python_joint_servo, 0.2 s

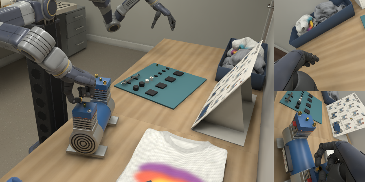R joints 84 86 -82 68 119 -87 -75, 429 -469 978, 0 0 -100, 50 86 0, 0, tips 9 37 105, 27 54 107, 7 44 69, -10 40 61, -22 40 55. L joints 93 47 -51 116 50 -98 5, 374 447 975, 0 0 -100, -97 -26 0, 96, tips 15 12 123, 21 -106 124, 4 -106 125, -13 -107 122, -28 -104 102. Torso joints 556. Base. Camera 857 -1070 1425, -33 81 -49, 91 40 5
right.servo_j([1.465, 1.503, -1.434, 1.191, 2.081, -1.510, -1.315])
right.gripper.move(0.000)
right.move_thumb(0.009, 0.037, 0.105)
right.move_index(0.027, 0.054, 0.107)
right.move_middle(0.007, 0.044, 0.069)
right.move_ring(-0.010, 0.040, 0.061)
right.move_little(-0.022, 0.040, 0.055)
left.servo_j([1.619, 0.815, -0.897, 2.021, 0.865, -1.710, 0.084])
left.gripper.move(0.096)
left.move_thumb(0.015, 0.012, 0.123)
left.move_index(0.021, -0.106, 0.124)
left.move_middle(0.004, -0.106, 0.125)
left.move_ring(-0.013, -0.107, 0.122)
left.move_little(-0.028, -0.104, 0.102)
torso.move(0.556)
base.move(0.000, 0.000, 0.000)

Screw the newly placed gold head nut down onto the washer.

right.move_thumb(0.015, 0.042, 0.104)
right.move_index(0.023, 0.048, 0.105)
right.move_ring(-0.010, 0.040, 0.062)
right.move_little(-0.022, 0.039, 0.056)
